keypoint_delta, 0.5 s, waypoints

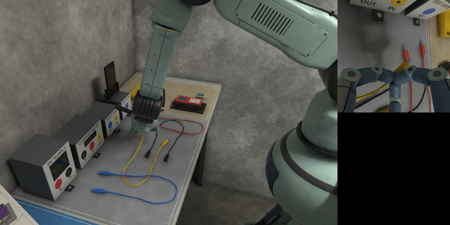R -95 571 786, -15 76 63, 77 -31 56, 2, tips 0 -8 133, 7 4 129, -8 7 133. Base. Camera 625, 0 54 84, 100 0 0

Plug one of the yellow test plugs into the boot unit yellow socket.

R514500542442504452423508457t500507496i498498498m508493494 B500500500
